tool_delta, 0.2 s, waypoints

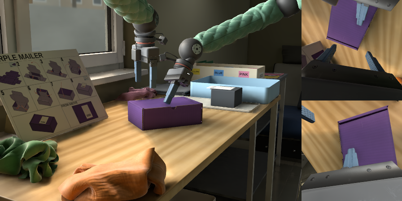R 61 248 1259, -42 84 -35, -44 15 88, 0. L -19 173 1217, 0 100 9, 50 8 -86, 91. Base. Camera 338, 0 19 98, 100 0 0

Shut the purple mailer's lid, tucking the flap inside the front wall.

R503500485500500500500 L516439499488503493494 B500500500
